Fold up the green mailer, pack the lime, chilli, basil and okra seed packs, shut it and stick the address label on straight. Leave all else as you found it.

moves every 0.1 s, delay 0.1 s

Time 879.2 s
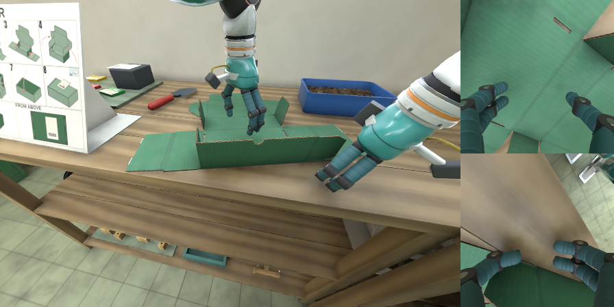C540 R551557300479595523426500432040t500471630i512528631m488528631e623473253 L508550342505600507443497582083t500551646i512450647m488450647e447477292 E504540

L500501499
hold
hold
L499511501
R500501501 L498521502
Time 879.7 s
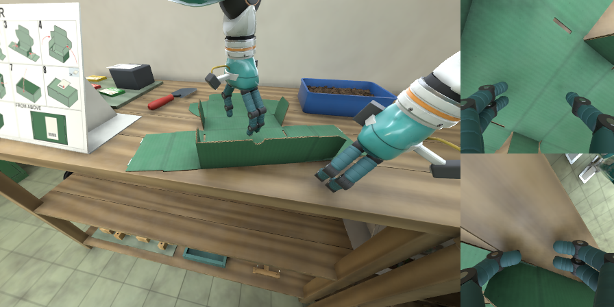C540 R551557300479595523426500432040t500471630i512528631m488528631e623473253 L508550342505600507443497582083t500551646i512450647m488450647e447477292 E504540

R499503509 L498522502
R498503516500498500500 L499515502
R499503516500492500500 L500516500500499500500i500502501
R501501513500485500500
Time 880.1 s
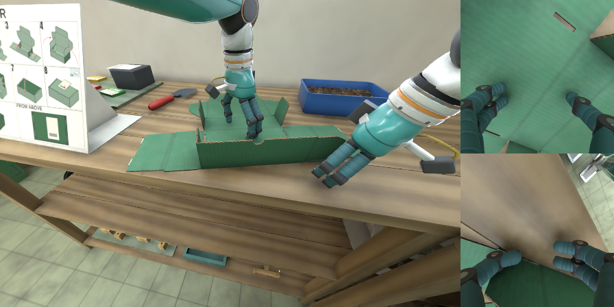C540 R550558304479595523427500432040t500471630i512528631m488528631e621474255 L508555343506600506443499582084t500551646i512448645m488450647e449481292 E504540

R501499512499482499500 Li500503503
R499497512499482499500e493493510
R497496510499485498500 Lm500499500
R497496507499489497500 Li500503503
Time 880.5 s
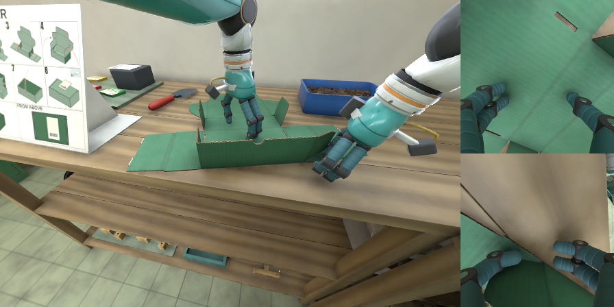C540 R550558308475596516445500416040t500471630i512528631m488528631e619472258 L508555343507600505443500582084t500552645i512449645m488451647e449481292 E504540

R498496506498490497500t500500499
R498495506498490497500 Lt500499500i500503504
R496495507498491496500
R495495506498492495500t500499500 Li500503504
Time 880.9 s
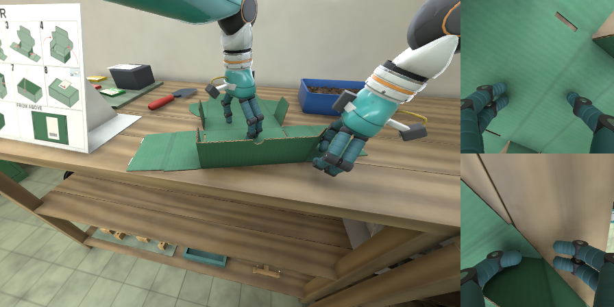C540 R549557310477597510458500409040t500471629i512528631m488528631e616471262 L508555343507600505443500582085t500552645i512449645m488450647e450481292 E504540

R495495506499492494500
R496495505499492495500
R497497504499495497500 Li500504503
R499499502 Lt500498500
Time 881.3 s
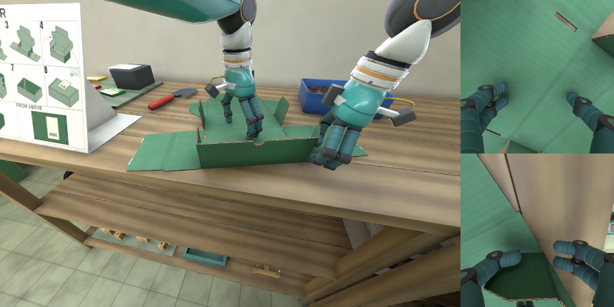C540 R547555312484598506469500405040t500471629i512528631m488528631e611470266 L508555343508600504443501582084t500552645i512449646m488450647e450481292 E504540

hold
Rt500500501
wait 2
R500500503
Li500504502
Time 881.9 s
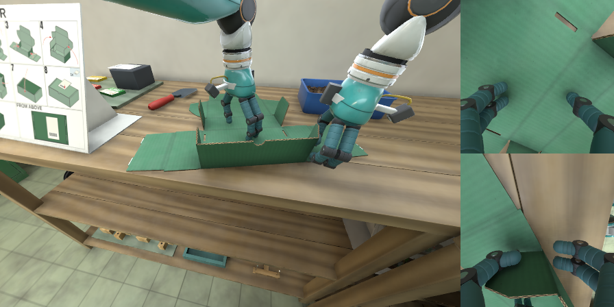C540 R547554312485599504472500404040t500471630i512528631m488528631e610470267 L508555343508600504443502582084t500551645i512450647m488450647e450481292 E504540

R501500503
hold
hold
hold
R494497504498498494500
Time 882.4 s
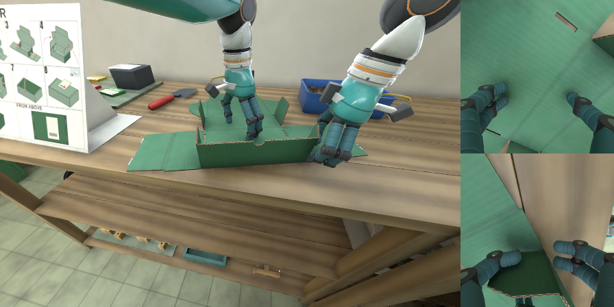C540 R547554313485599505472500404040t500471630i512528631m488528631e610470267 L508555343508600504443501582084t500551645i512450647m488450647e450481292 E504540

R488493505497496489500t500500499
R485491504497497489500 Lt500498501
R485493503498499492500
R480495501
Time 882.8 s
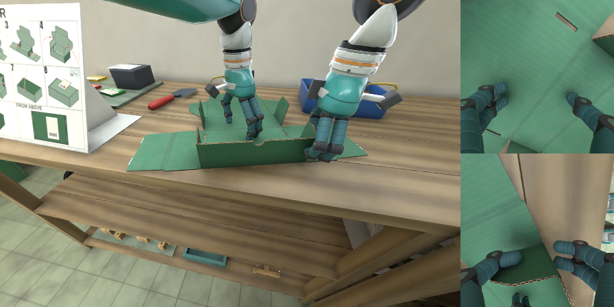C540 R544552314497600501475500403041t500471629i512528631m488528631e603468272 L508555343508600504443501582083t500551645i512450646m488450647e450481292 E504540

R476499500499501499500t500501500
R475500498499508500500 Lt500499500
R476501496499516500500e483499508
R481501496500519500500e487499506
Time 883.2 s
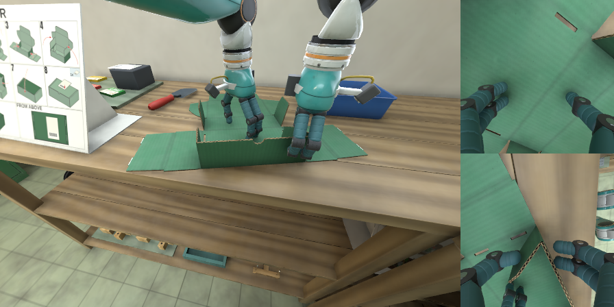C540 R534550313500600500470500404041t500471629i512528631m488529631e595468277 L508555343507600504443501582083t500551646i512450646m488450647e449481292 E504540

R486501496500519499500
R489501495500519500500 Li500505502
R491500495500519500500m500499500
R493501495499520500500
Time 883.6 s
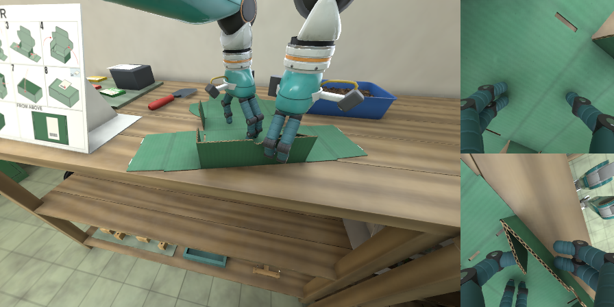C540 R527551311500600500445500417041t500471629i512528631m488528631e591469279 L508555343507600504443501582083t500551646i512450646m488450647e450481292 E504540

R494501496499520500500m500499500
R495501496500520500500t500501500
R496501498500517500500
R499501500499503500500t500503499m500498499 Lt500500499
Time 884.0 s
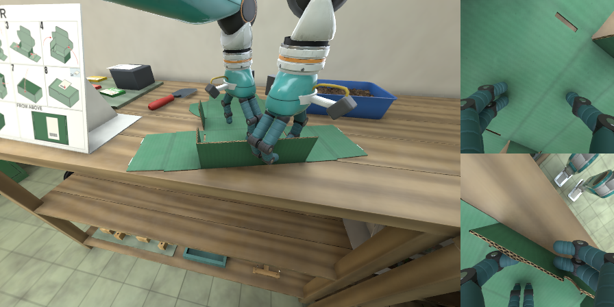C540 R525550308500600500423501436042t500469630i512528631m488529631e590469279 L508555343507600504443501582083t500551646i512450646m488450647e450481292 E504540

R502502502499490500500
R504502505499484500500t500506498
R506501507500482500500m500497499e502496500
R508501508500481501500t500503499e504495499
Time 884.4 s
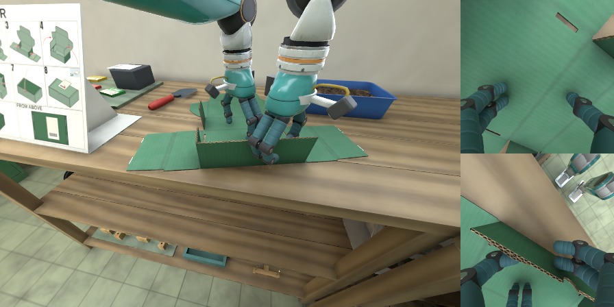C540 R525551309501600500429500430040t500471629i512528631m488528631e590470279 L508555343508600504443501582084t500551645i512450646m488450647e450481292 E504540

R510501508500480501500 Lt500500501
R512501508500481500500t500501500m500498499
R514501507500481500500t500500501 Li500505503
R517501507499481500500t500499501
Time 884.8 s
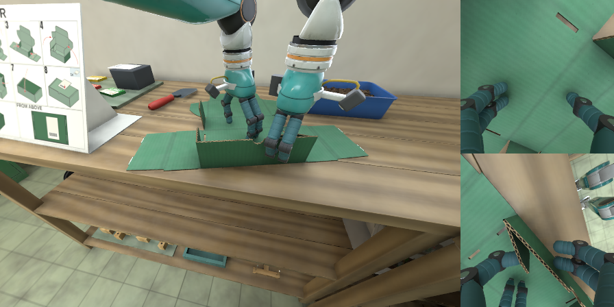C540 R529550311500600500452500412038t500473628i512528631m488528631e592468278 L508555343508600504443501582084t500551645i512450646m488450647e449481292 E504540

R521501508500482500500
R523501507500489500500t500499500
R523501505500496500500t500498500
R522499503
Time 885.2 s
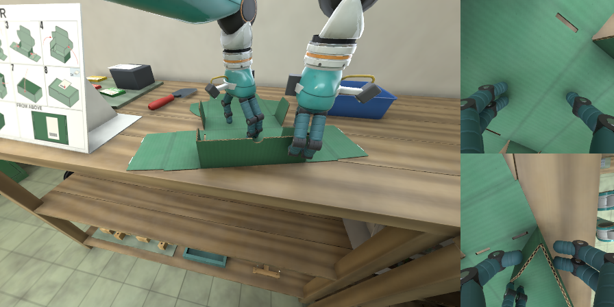C540 R537550314500600500475500403038t500472629i512528631m488528630e597467276 L508555343508600504443501582083t500551646i512450647m488450647e449481292 E504540

R520496500m500499500 L499512501t500496500i500506501m500504500
R515495495 L499498501t500489494i500512493m500512492
R513496491m500501500 L499481501t500488492i500512492m500512491e492484504
R516495494 L501463502503493501500t500491492i500512488m500513486
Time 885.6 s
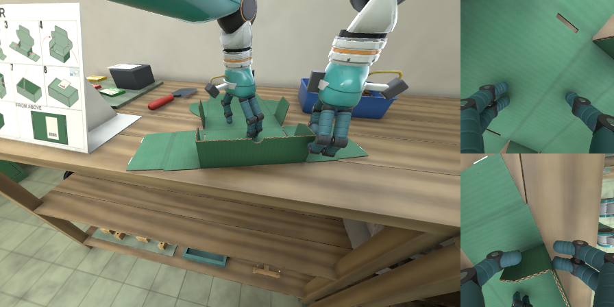C540 R545549313500600500475500403040t500471629i512528631m488527630e603466272 L508554342507600504443501582076t500547645i512454646m488454646e449481292 E504540

R520495499500501500500m500501501 L500457501500486500500t500493491i500511489m500511490
R521498502498507500500e510495492 L492465497498483499500t500488494i500502501m500502501
R520499506498514501500e508495494 L482472494497482498500t500487497i500506500m500505501
R518499509498518502500 L472485490497482498500t500502501i500502497m500502498
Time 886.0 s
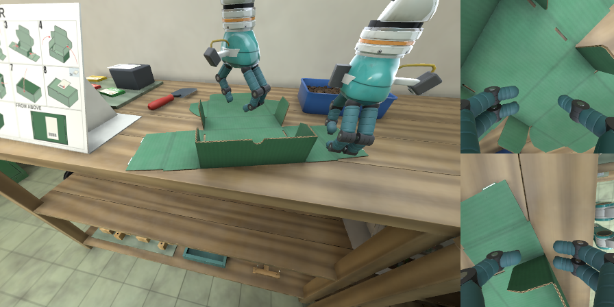C540 R553546312500600500471500404040t500471629i512528631m488528631e609463268 L507538342506600506430500571048t500535634i512468634m488469633e444471293 E504540

R518500511498519502500 L466495488497482498500t500500496i500501493m500501494
R517501513498518501500 L463502487496482499500t500505496i500499495m500499496
R516501516498518501500 L463503487496482499500t500499496i500501498m500501498e462498493
R514502517499518501500 L464504487497483498500t500499499m500502500
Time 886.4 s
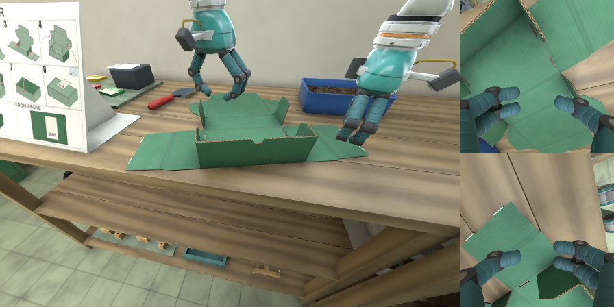C540 R561545316497600498447497416040t500471629i512528631m488528631e611463266 L493533338508600504413504549044t500531631i512470631m488470631e427468293 E504540

R514503518499518501500 L463504488497483498500t500500501i500501500m500501500
R513504519498518501500 L463506488496483499500t500498500i500501500m500501500
R513503520498518502500 L463506490496482499500i500501500
R513503520499517502500 L463510492497482498500
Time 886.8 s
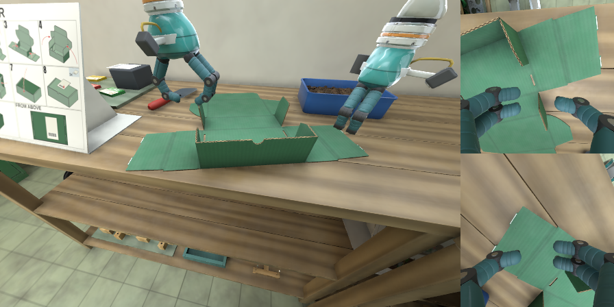C540 R567546324495600497426494433040t500471629i512528631m488528631e610465267 L477534332509600503404508525042t500531630i512471630m488471631e411468288 E504540

R513504520499518501500 L462514494497482498500
R513507520499518501500 L463518497497484499500e475503485
R513509520499518501500 L464520499497486499500
R511514517499518501500 L466524498498491499500
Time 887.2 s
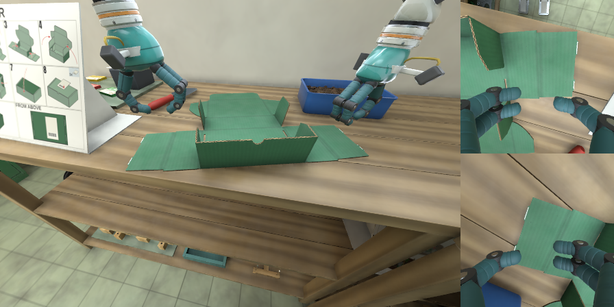C540 R572547332492600497413492452040t500471629i512528631m488528631e607468269 L463539330511599501401511502040t500529630i512472630m488472631e398469281 E504540

R508518514498518502500 L471528497
R504520510499518502500 L480532498
R502519506499517501500e493509504 L489533499
R501512503499510500500 L497522499
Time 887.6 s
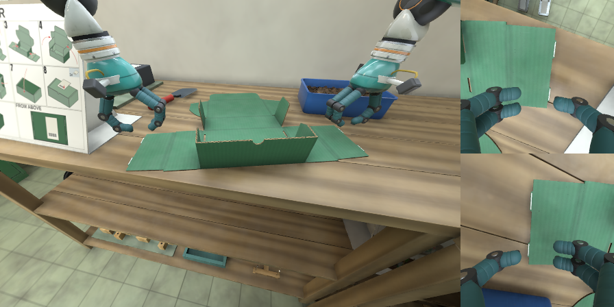C540 R577554339488599498402488481040t500471629i512528631m488528631e602474272 L449551329512599500401512491040t500529630i512472630m488472631e392474276 E504540

hold
hold
hold
R500502499500500500500
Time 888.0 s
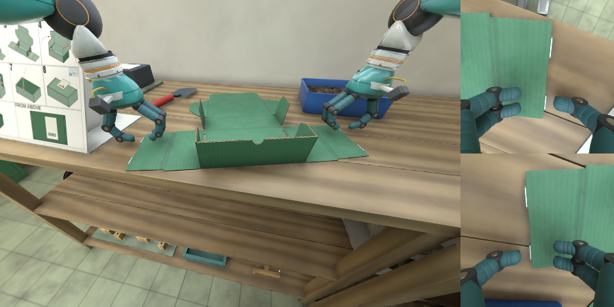C540 R577556340488599498401488490040t500471629i512528631m488528631e601474272 L448556329512599501401512491040t500529630i512472630m488472631e392476276 E504540

hold
R500505499 L499505501
R500512499 L499512502
R498514499 L502514502
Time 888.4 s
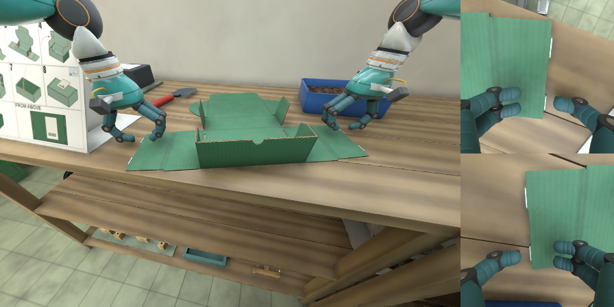C540 R577557340488599498401488490040t500471629i512528631m488528631e601475272 L448557329512599501401512491040t500529630i512472630m488472631e392477276 E504540

R495509500 L505508502
R493504500 L508505501
R491504499 L509505501
R490504499 L510505500t500500502
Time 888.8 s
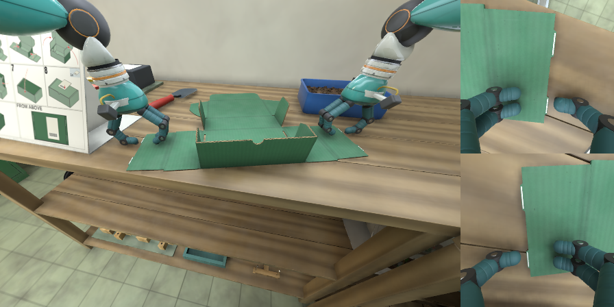C540 R576560340488599499401488490040t500471628i512528631m488528631e599477273 L448560330511599501401511491040t500529628i512472630m488472631e394479278 E504540

R490503499t500500502 L510505500
R492500499 L509501500t500500503
R493494499t500502502 L508495500t500498503
R494492492500502501500t500504501 L505493502500503498500
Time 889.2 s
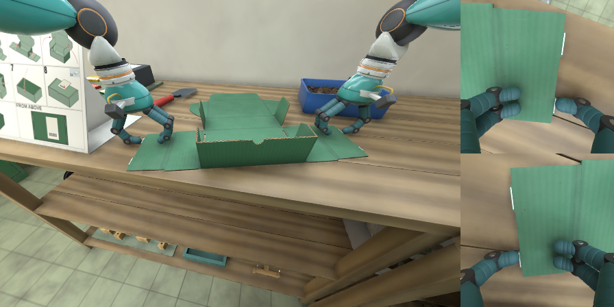C540 R573560340489599499401489490043t500468630i512528631m488528631e599476273 L451559331511599501401511491043t500532629i512472630m488472631e396479279 E504540

R494493481500506501500t500506500 L502495505500506499500t500494501e503495502
R495496473500508501500 L501497508501508499500t500493499e505496504
R495499470500509501500t500508498 L501498509500510499500t500492498
R493497476500507501500t500509497e516489488 L502496507500508499500t500491497
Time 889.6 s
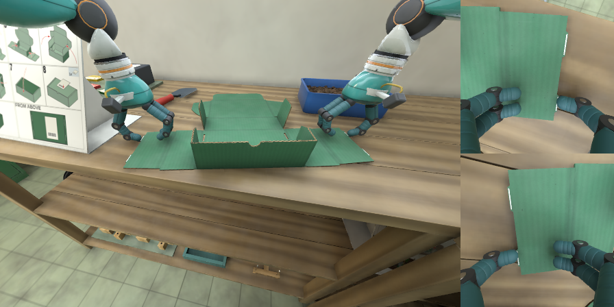C540 R572557334489599499401489496045t500466632i512528631m488528631e606472269 L451557332511599500401511496045t500534633i512472630m488472631e396477279 E504540

R492489489t500509496e506488495 L506489504t500490496
R490483497t500510496 L510484501
R486483499499500501500t500510495 L514483499t500489495
R486486500t500511495 L514485499t500488494
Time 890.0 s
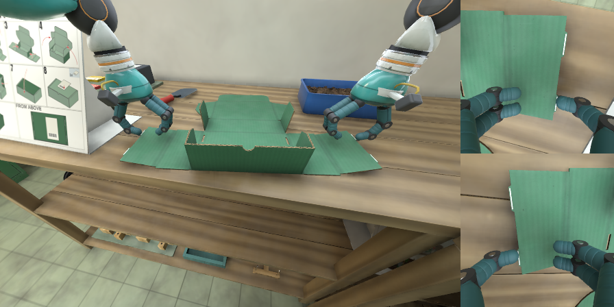C540 R571554327489599501401489504044t500467632i512528631m488528631e611468265 L451554334511599499401511505044t500533632i512472630m488472631e398476280 E504540

Rt500512495 L512492499t500487494
Rt500512495 Lt500486494
R492502499 Lt500487495
Rt500511497 Lt500487495
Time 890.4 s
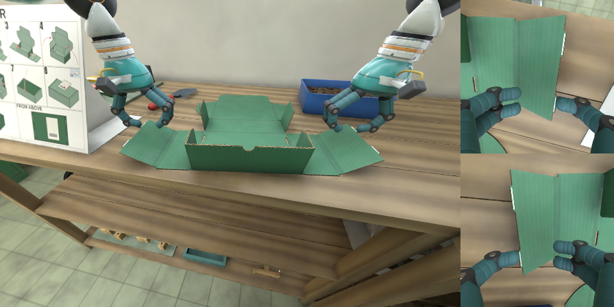C540 R569550327489599501401489505042t500469628i512528631m488528631e611466266 L452550334510599500401510504043t500532629i512472630m488472631e398474281 E504540

Rt500511498 Lt500487496
Rt500511499
Rt500510500 Lt500488498
hold
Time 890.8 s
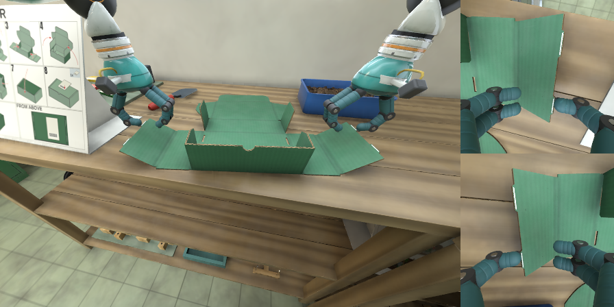C540 R569550327489599501401489505040t500471627i512528631m488528631e611466266 L452550334510599499401510504041t500530627i512472630m488472631e398474281 E504540

R491503500t500509501 Lt500488499
R486497500500499508500 L515496499499501492500
R481488500500500516500 L521488498499502484500t500488499
R476486500500499520500 L526486498499502479500t500487499
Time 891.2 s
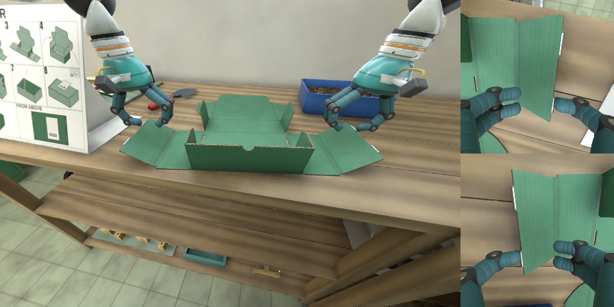C540 R569549327486599501401486505041t500470629i512528631m488528631e612466265 L453549334513599499401513504041t500530628i512472630m488472631e397474280 E504540

R474491500500499521500 L528490498498501479500
R475499500500500520500t500504503 L526499498498501481500t500495503
R477504500501500518500t500498504 L525505498499501482500t500502505
R476508500501500512500t500493506e498513501 L524508499499500488500t500507506
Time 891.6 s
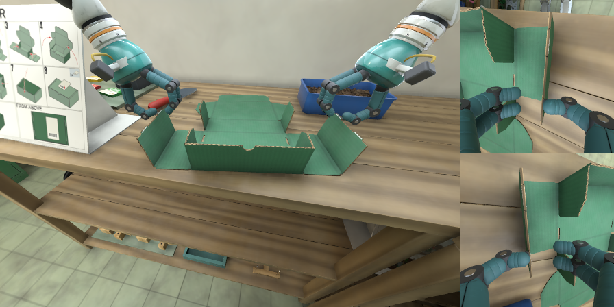C540 R559543327460592502409460505028t500483625i512528631m488528631e615470262 L463543334540592497408540506026t500516624i512472630m488472631e394477277 E504540

R476507502t500492504e492506506 L523506499500500495500t500508505
R476510501500500502500t500493503e489506509 L524510498t500508504
R477514501t500494502 L523514498t500508503
R481517501t500495501 L519517499t500506502
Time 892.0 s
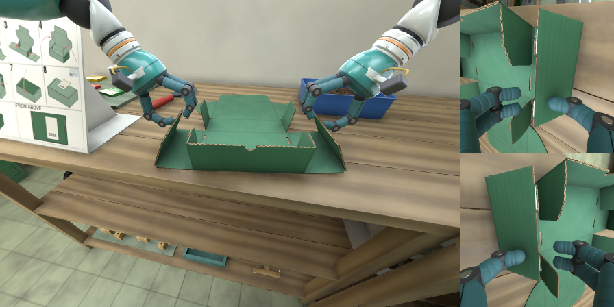C540 R549546328450587502413450504037t500474631i512528631m488528631e612474264 L473546333549587497413549506035t500524631i512472630m488472631e397482278 E504540

R484518500500500500500t500497500 L515517500t500505501e511507504
R489518500t500498499 L511518499t500503500
R493515500 L507515499t500502499
R496511500t500500499 L504512499t500501499
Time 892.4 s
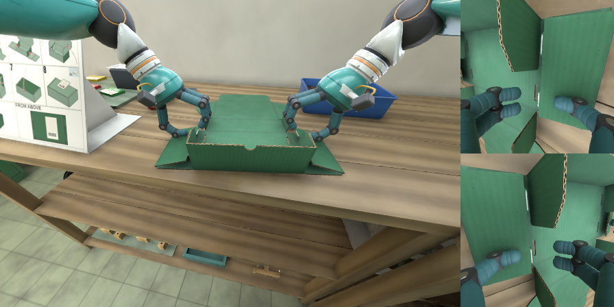C540 R542553328450587502413450504041t500470631i512528631m488528631e608478267 L480552333549587497413549506041t500530632i512472630m488472631e402485281 E504540

R499508500t500501499 L502510499t500500499
R505496500t500501499 L496499500
R512484499 L489487500
R522479499500500495500 L479481501500500504500t500501500
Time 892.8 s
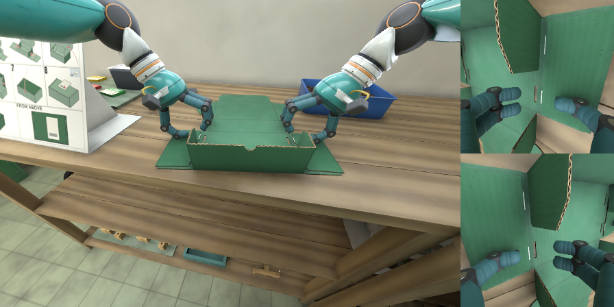C540 R541554328451587502413451504041t500470629i512528631m488528631e608479267 L480553333548588497412548506041t500530630i512472630m488472631e402486281 E504540

R527482498500500487500t500498500i500502500m500502500 L472482501501500512500t500502500i500498500m500498500
R528496498499500486500e501480501 L472496501501500513500t500502500
R526510499499500489500 L474509501500500510500t500501500
R517520500499500491500 L483520501500500509500
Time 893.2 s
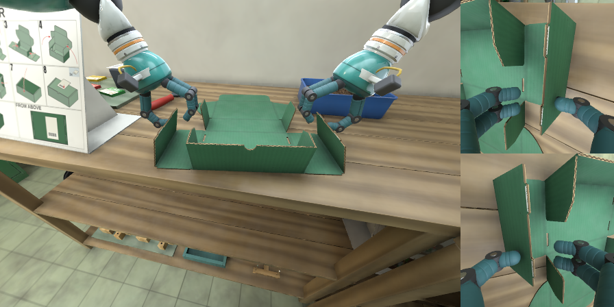C540 R552547327463593502407463504043t500469629i512529631m488529631e611470266 L470547333537593498407537506043t500531630i512471630m488471631e398479280 E504540

R506525500499500492500 L493525501500500508500e509503505
R500519500500500495500 L499519500500500506500e509503505
R500508500500500498500 Le504501502
R500501500 Lt500499500
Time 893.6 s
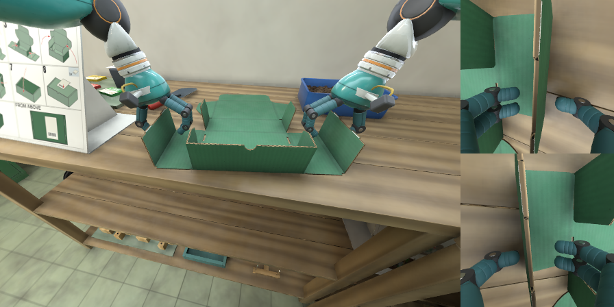C540 R557556327474596501404474505044t500469629i512530631m488530631e609472267 L465555333526597498404526506044t500532630i512470630m488470631e400480281 E504540

L500501499
hold
hold
R500501499
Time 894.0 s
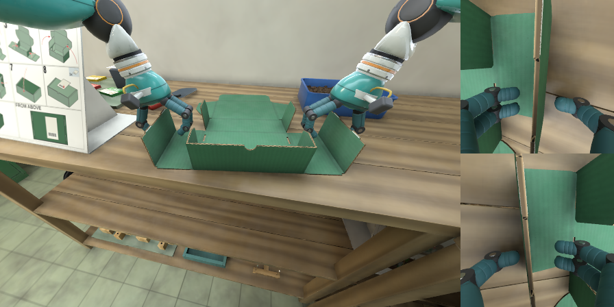C540 R557556327474597501404474504044t500469629i512530631m488530631e608472267 L465556333525597498403525506043t500531630i512470630m488470631e401480281 E504540

R500501498
hold
hold
R500501500
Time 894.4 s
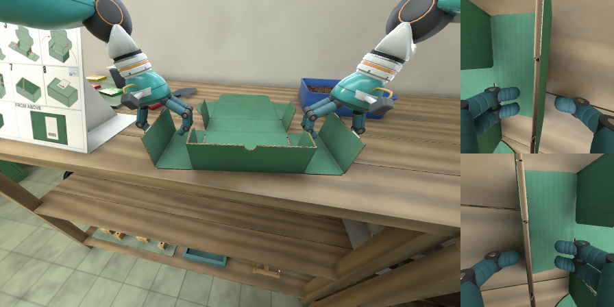C540 R557556327474597501404474504044t500469629i512530631m488530631e609472267 L465556333525597498403525506043t500531630i512470630m488470631e401480281 E504540

hold
R499503500 L502503500
R499510500 L505510502
R498514500 L508514502
R496509500 L508509501
R493506500t500500501 L510508500
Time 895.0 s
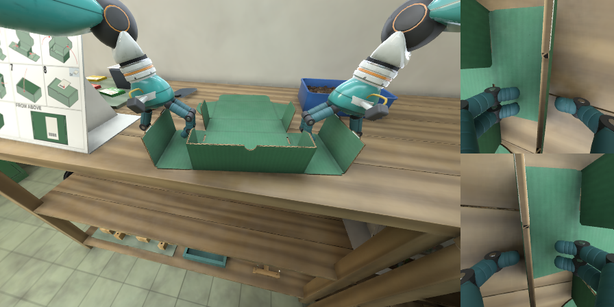C540 R557559327474597501404474504044t500469629i512530631m488530631e608474268 L466558334525597498403525506044t500531629i512470630m488470631e403481282 E504540

R490505501t500501501 L511507500
R490503500 L510505499
R493497500t500503501 L507499499
R495490500 L506491499t500497502
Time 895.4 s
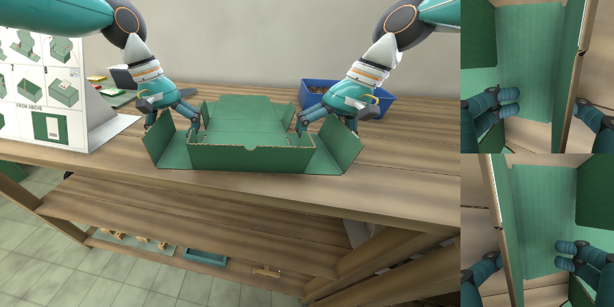C540 R554559327476597501403476505046t500467629i512530631m488530631e606474269 L469558334523597498403523506045t500533628i512470630m488470631e405482284 E504540

R494482500t500504501 L507484499
R492477500t500505500 L509477500t500495501
R488477500e497485502 L512476499t500494499
R487481500t500507499e496487503 L512481499t500493498
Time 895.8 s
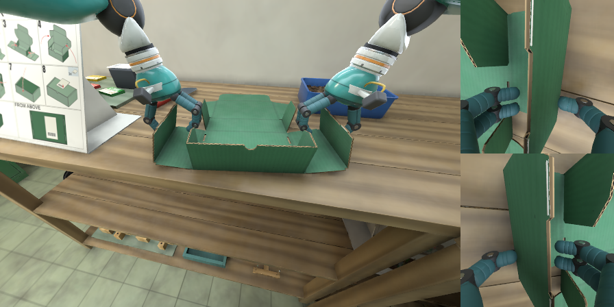C540 R553553327475597501403475505048t500465631i512530631m488530631e607471268 L471552334524597498403524506048t500535631i512470630m488470631e404479284 E504540

R490489500t500508498 L510489499t500491497
Rt500509498 Lt500491497
Rt500509498 Lt500491497
Rt500509498 Lt500491498
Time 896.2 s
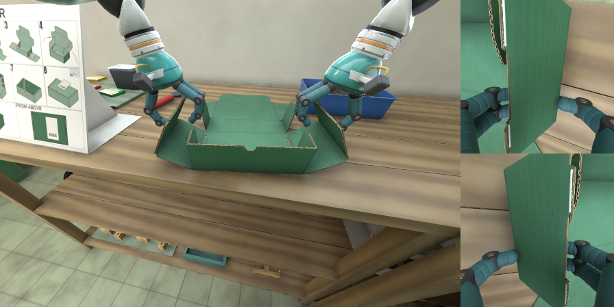C540 R551548327475597501403475505047t500466630i512530631m488530631e607467269 L473548334524597498403524506046t500534630i512470630m488470631e405477284 E504540

Rt500509498
Rt500508498 Lt500492499
Lt500492499
hold
